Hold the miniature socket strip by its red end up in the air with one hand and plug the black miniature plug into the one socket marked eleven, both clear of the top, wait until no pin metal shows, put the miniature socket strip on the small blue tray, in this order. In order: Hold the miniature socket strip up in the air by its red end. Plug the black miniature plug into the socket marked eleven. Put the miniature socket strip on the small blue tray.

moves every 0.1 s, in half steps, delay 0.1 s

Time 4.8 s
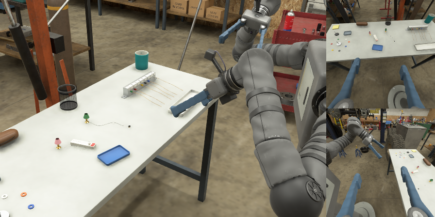C531 R568604534449543426415483549124e598645630 L522631473443571542569512571124e568623371

hold
R489510502502502496500 L491508505500498500500
R471528506502506490500 L478518514500496497500
R444552514504512483500 L455536528500494494500
R418574521505518475500 L436550542499490493500
R399588526507522471500 L421562549499488493500
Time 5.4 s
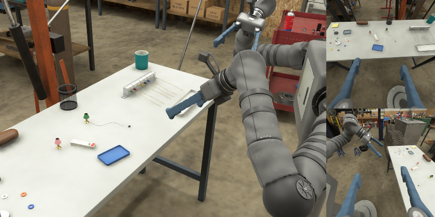C531 R562610535449548429416488552124e599646630 L517634476444572541567511573124e565624374

R390596528508526469500e505518496 L416566553499486493500
R388598530508526472500 L414566553500486494500
R387598528508528472460 L414564553500486494460
R388598530509528474460 L412564554500486494460
R388596530509528474460 L413564556500488494460
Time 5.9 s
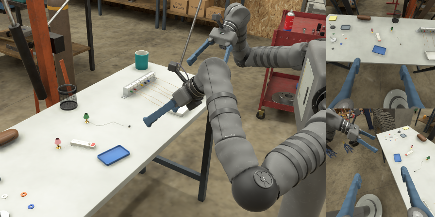C531 R539630540449562440425503567124e600650630 L499648487444575535561507579124e553631387

R388594530509528477500 L413564556500488494500
R387594531509530477500e468506469 L413564556502486496500
R387592531507530478460e463506463 L412564554502486496460e465514570
R387592531507532478460e459504459 L412564554502486496460e466504568
R388594532509532479460e457500455 L414562553499486496460e468492570
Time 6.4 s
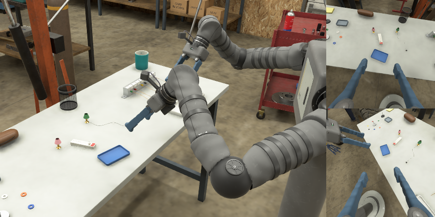C531 R514651547452575455442511581084e595651624 L480662499445578530553504585084e543637403

R390594531512534480460e454488458 L415564554499486496460e469488574
R390594531512536480460e452476457 L414562553500486497460e470490579
R390592531512538480467e449462456 L414564553502486496474e474490583
R390594534513540481500e446454452 L414566550502484496500e477498590
R391596535513542481500e441454437 L414568550500484494500e480502599
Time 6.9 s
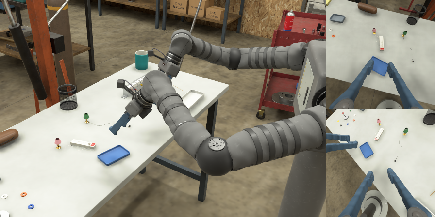C531 R490671553457586472466513593044e585647615 L462676510446581524544503590044e536635420

R395596537514546483500e438454421 L417572550500482494500e483502606
R398598537516550481500e431454398 L417574547500480494500e489506617
R412590536518550484500e437460386 L426570540502480496500
R429574531518548487500e445466384 L441564529502482496500
R451554523513536494500e461478402 L459552519500486497500
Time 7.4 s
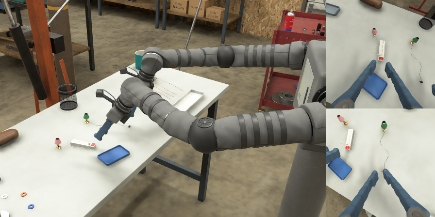C531 R469693561465594495501505600016e571637596 L444692520448584517532500595029e533636444

R466538513509522498500 L472540513
R478524505 L484524509
hold
L497502503
hold
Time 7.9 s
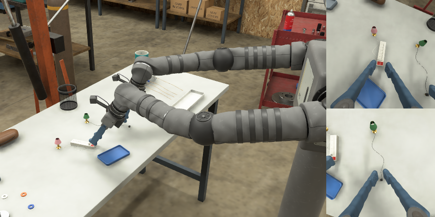C531 R463700563467594504513500599016e565635581 L439698523448584515527500596029e534639456

R500500500
L499500498
hold
hold
hold
R500506500500500500491
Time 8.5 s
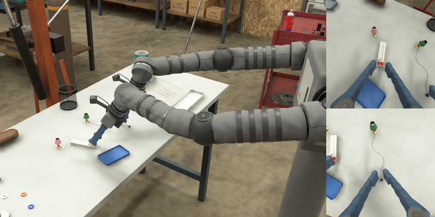C531 R463700563467594505513500599016e566635581 L439698523448584515527500596029e534639456

R502512499
R500522497
R502528496
R500528497
R500524497 L500502500
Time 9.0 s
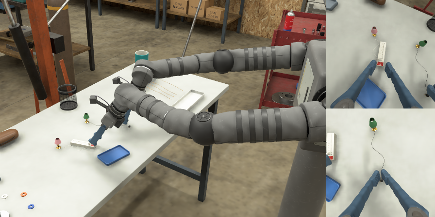C531 R463703562467594505513500599005e566637581 L439698523448584515527500596029e534639456

R500518497 L504512499
R502512499 L509522498
R504506499499500498500 L509532498
R507502499499500496500 L506534500
R511502498 L497530503e502506509
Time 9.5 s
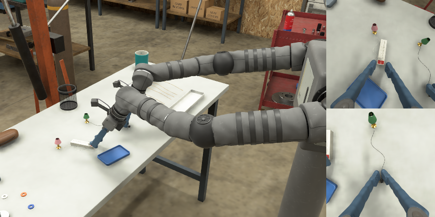C531 R464707562467594504513500599005e566639580 L440702522448584515527500596029e534640455

R513500497499500493500 L490520503e503498519
R523502496498500489500 L483510504e502492527
R533500495497500484500 L480506507
R542502493497500484497 L480504507
R544502494500500487500 L481502506500500500494
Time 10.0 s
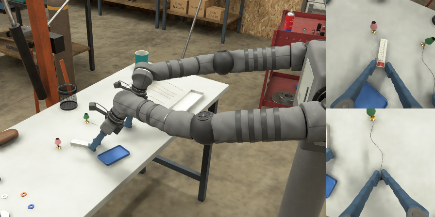C531 R468707561474597503513500599003e566638580 L437706523448584515527500596029e535641460

R544502494499500490500 L485500505
R544502494 L489500502
R546502495
R544500494 L497500500
R539500493 L499500498
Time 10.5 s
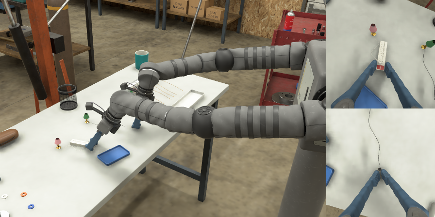C531 R478707560479598503513500599005e568639589 L435706524448584515527500596024e536640466

R530500495
R519500497500500500506
R511498498
R503492500 L511500504500500497500
R498486501499502498500 L521500509498500491500
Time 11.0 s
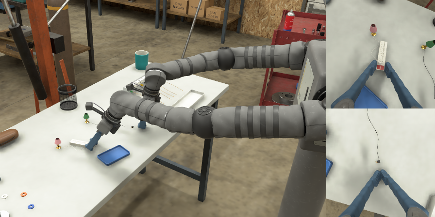C531 R483707559479598503513500599002e571640596 L435706524448584515527500596024e536640466

R497484500496516498500 L537502516495500485500
R500486500492534497512 L549502521494500481500
R503490500489558493500 L558502524493500480500
R504490502485578492500 L559502523493500477500
R507492505484592490500 L561502525492500475500
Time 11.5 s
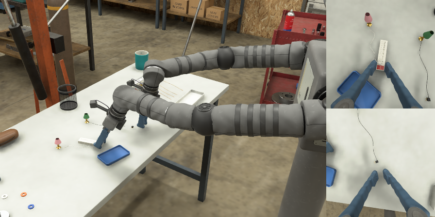C531 R483704559482598502536504593016e570638595 L444706528458590512527500596024e536638468

R510494505485596489500e491490484 L559502523493500477500
R512496505487598488500e492492481 L554502523495500478500
R512496508490598488500e493492482 L543502516496500483500
R512496508491598489500e493490485 L532502512497500487497
R512498508492596488500e493488485 L523502509497500490500
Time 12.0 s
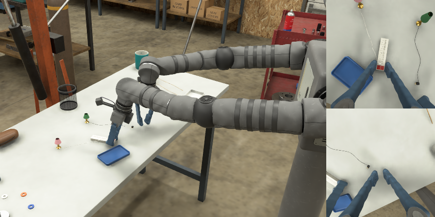C531 R486703561493600501592506538016e568637590 L455707532473596508527500596025e538635475

R511496504494584490500
R508498506496570493500
R505498503498552494500
R504498502499536496500
R503498500500520497500
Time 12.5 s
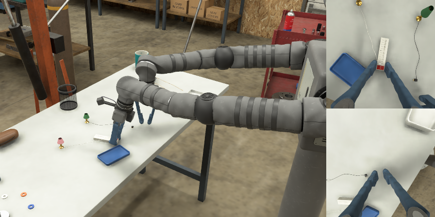C531 R487702562499600500599501489016e567636588 L457707533475597507527500596024e539634477

L502500499500500500503
R500500500
hold
hold
hold
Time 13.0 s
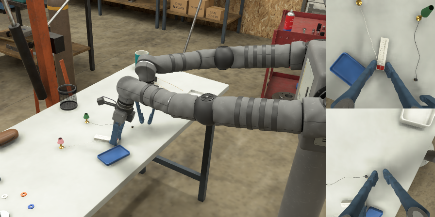C531 R488702562500600500599500485016e567635588 L457707533475597507527500596027e539635477

L500500500
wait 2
R492502499501478507484
R482502500503454519500
R469504500508426530500
R460502500511410538500
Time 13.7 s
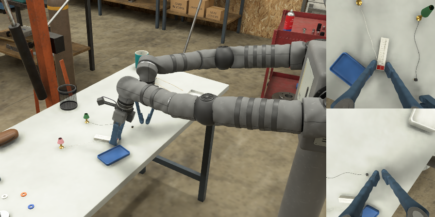C531 R486702562493600501600507501000e568636589 L457707533475597507527500596027e539635477

R455502499518400543500
R452500499525396544500
R452500499533398545500
R452498499539400546500
R457502500546404545500
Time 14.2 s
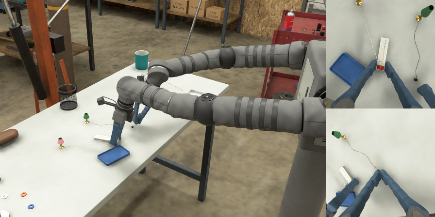C531 R476702562462592501566527571000e573640601 L457707533475597507527500596027e539635477

R460502500551408544500
R469504498552420540500
R475504498548434535500
R483510499534456524500
R487514500
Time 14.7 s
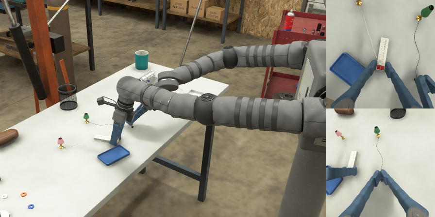C531 R468703561436577500505504600000e578643608 L457707533475597507527500596027e539635477

R494516500
R499512498
R507506499 L496500501
R511502498500500497500 L494500502500500503500
R517502498500500494500 L494500502
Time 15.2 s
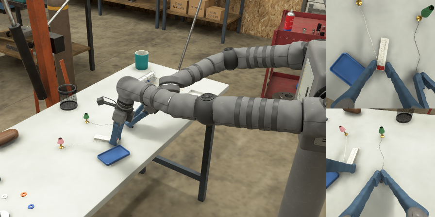C531 R468706561433575500500500600000e579645608 L457707533475597507527500596027e539635477

R519502497501500492500 L496500501
R521502497499500490500 L497502500501500502500
R523502499499500490500 L498502501
R526502499500500487500
R529502497500500487500 L500502500500500500497
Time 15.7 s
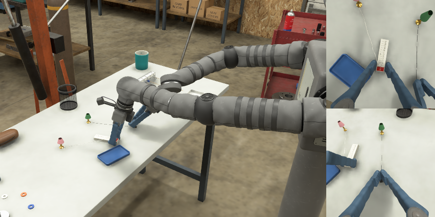C531 R472706561438578500499500600000e579643610 L456707533474596508527500596027e539635477

R531502497500500484500
R534502497500500484500
R536502496500500482500 L500502500500500500508
R536504496500500482500
R530504495500500484500
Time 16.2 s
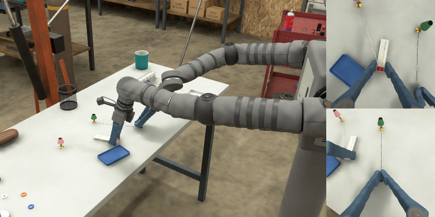C531 R479706560447585500499500600000e579640611 L456707533474596507527500596025e539635477

R523502496501500489500
R511496498499500493500
R502488499499502496516
R497484500492516494500
R500486500484532490500
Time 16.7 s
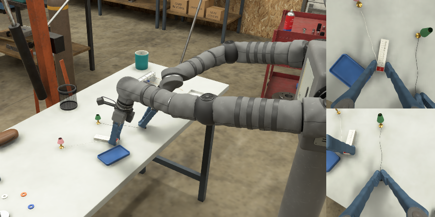C531 R483705560453588500500500600000e579638611 L456707533474596507527500596025e539635477

R503490503474558482500
R507492505466578476500
R510494505465592472500
R514496504467596470500
R515498505471598469500
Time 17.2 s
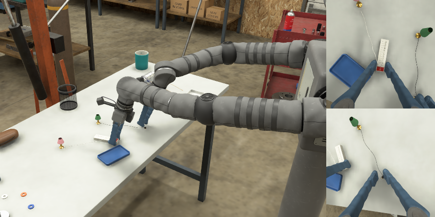C531 R484703561468595500549517585016e576637606 L456707533474596507527500596025e539635477

R515498505477600470500
R516500507482600470500
R517500504487598472500
R515500505491588474500
R511500504495574478500
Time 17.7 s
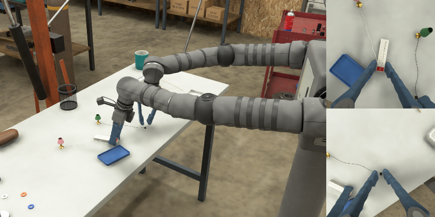C531 R487703562490599500596510526016e571636597 L456707533474596507527500596025e539635477

R508500503497554484500
R507500502499536490500
R504500502500520494500
hold
hold
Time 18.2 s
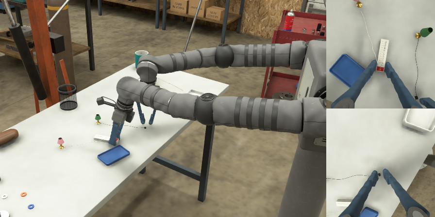C531 R489703562500600500600500492016e568634590 L456707533474596507527500596025e539635477

hold
hold
R491504502500484500500
R485508505500472500500
R485512505500474500500
R491514502
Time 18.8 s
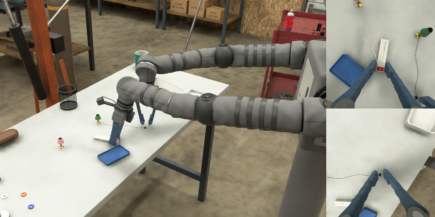C531 R488703563500600500600500499016e567634588 L456707533474596507527500596025e539635477

R497514500
R500512500
R500510500
R500510500
R500510500
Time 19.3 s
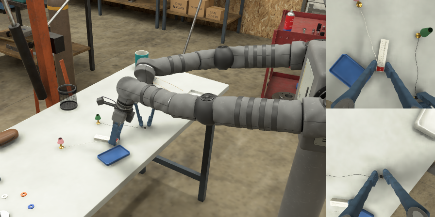C531 R487706563500600500600500505016e567635586 L456707533474596507527500596025e539635477

R500510500
R500508500
R500508500
hold
hold
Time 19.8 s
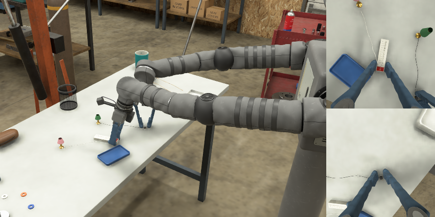C531 R487708563500600500600500505016e567636586 L456707533474596507527500596025e539635477

hold
R500500500
R500496500
R499496498
hold
R500502497
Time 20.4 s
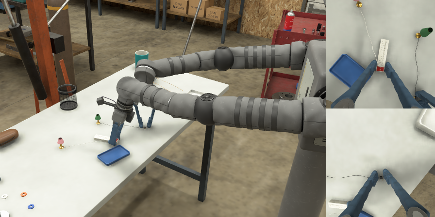C531 R487708563500600500600500505016e567636586 L456707533474596507527500596025e539635477

R500504497
R502506499
R500506500
R500506500500500500484 L498502501500500500490
L498502501500500500490
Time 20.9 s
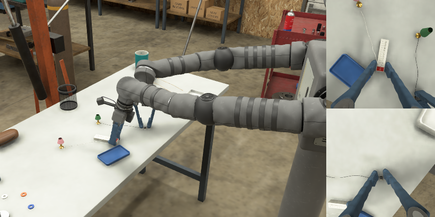C531 R487708562500600500600500505016e567636586 L456707533474596507527500596025e539635477

L498502501500500500490
hold
hold
hold
hold
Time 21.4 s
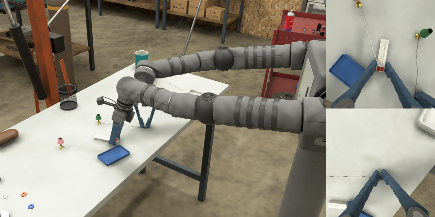C531 R487708562500600500600500505005e567636586 L456707533474596507527500596024e539635478

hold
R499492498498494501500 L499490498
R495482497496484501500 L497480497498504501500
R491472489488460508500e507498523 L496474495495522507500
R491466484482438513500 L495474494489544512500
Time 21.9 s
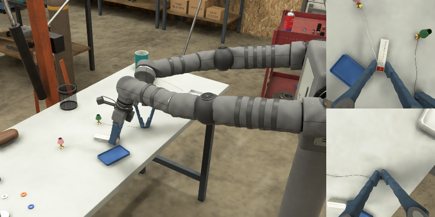C531 R486707562499600499600501509005e567636586 L456706533474596507527500596024e539634477

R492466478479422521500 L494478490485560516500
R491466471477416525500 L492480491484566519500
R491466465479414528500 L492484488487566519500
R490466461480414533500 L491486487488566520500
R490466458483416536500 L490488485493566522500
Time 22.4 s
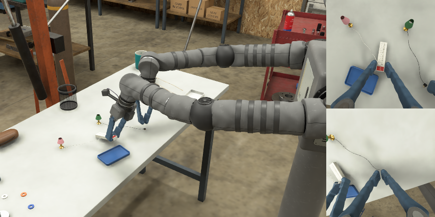C531 R485700557490598482580519558000e570636595 L455701531466593510562515577025e535633465

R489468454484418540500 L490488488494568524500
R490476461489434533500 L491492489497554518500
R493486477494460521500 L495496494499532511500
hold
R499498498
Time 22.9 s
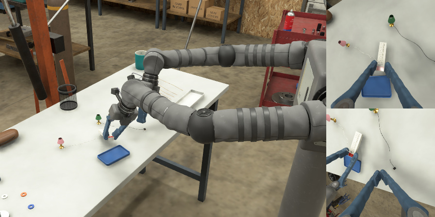C531 R483694549481592465532539586000e573638601 L453699529459589522585529544023e533634451

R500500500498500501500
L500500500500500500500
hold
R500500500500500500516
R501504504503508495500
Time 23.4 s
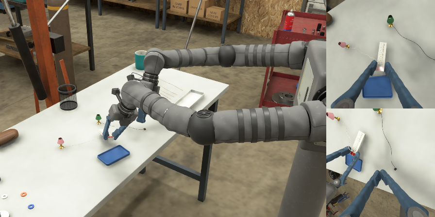C531 R482694549480591464530540586000e573639601 L453699529459588523586529543023e533634450

R502508509505520488500
R506516516509536479500
R507520523513550473500
R509524529517558470500
R510526531519564470500
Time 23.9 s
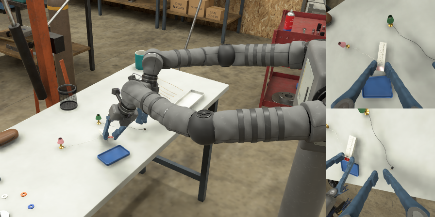C531 R483696551484595471549533581016e572637599 L453699529459588523586529543023e533634450

R510526531521566472500
R509526529523566475500
R508524525523562478500
R507522520521558482500
R505518515516542489500
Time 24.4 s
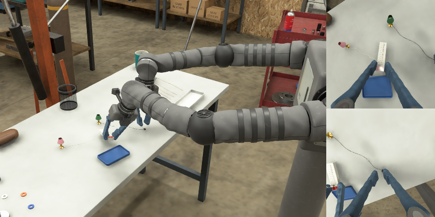C531 R485702557495599491586509550016e568634589 L453699529459588523586529543023e533634450

R502518509512526492500
R501516504507512496500
R501516502
R500514500
R500514500
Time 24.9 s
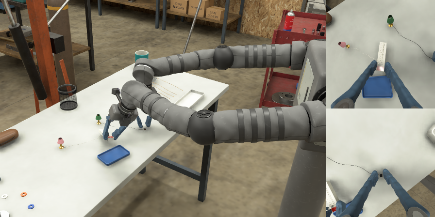C531 R486705559500600500595500532016e566633582 L453699529459588523586529543023e533634450

R500510500
R500510500
R500508500
R500508500
R500506500
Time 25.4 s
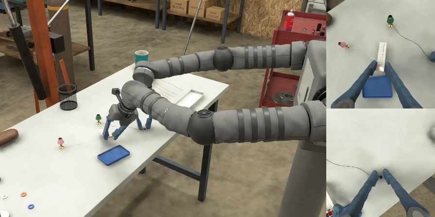C531 R486708559500600500595500532016e566635582 L453699529459588523586529543023e533634450

hold
hold
hold
hold
hold
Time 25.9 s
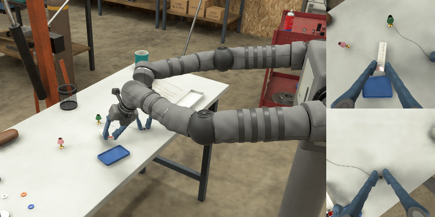C531 R486708559500600500595500532016e566635582 L453699529459588523586529543023e533634450

R500506500500500500492
hold
hold
hold
R502504499500500500497
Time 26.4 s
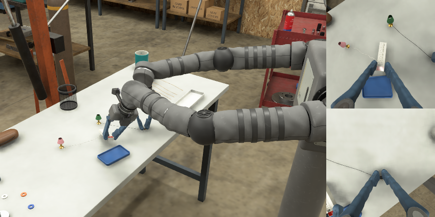C531 R486708559500600500595500532007e566635582 L453699529459588523586529543023e533634450

R502504499
hold
hold
L504504502506492498500
L508508503512484495500
L515516505521472490500
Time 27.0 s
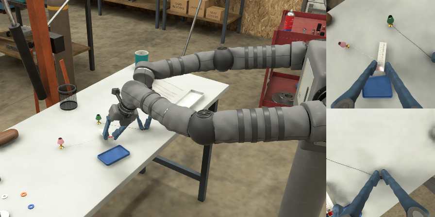C531 R486708559500600500595500532006e566635582 L453699529459588523585528544023e533634450

L521520509526464488500
L525524510531458487500
L523522512533458490500
L519520510530464492500
L512516508526470494500
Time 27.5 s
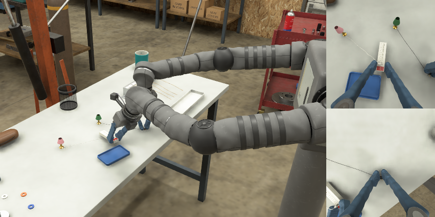C531 R486708559500600500595500532006e566635582 L457703531459586529572511568023e534640445

L507512505517480496500
L504512502509490498510
L501506502502496499505
L500504500496498493500
L500504500487498482500
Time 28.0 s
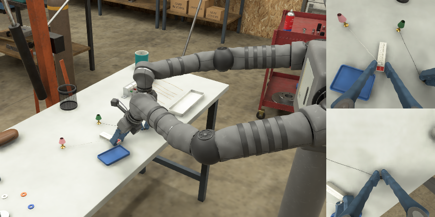C531 R486708559500600500595500532006e566635582 L459706532457584533562500579023e535645442

L497506500478498471500
L498506501474498467500
L500506500474498467500
L500506500479498473500
L503504500486498480500
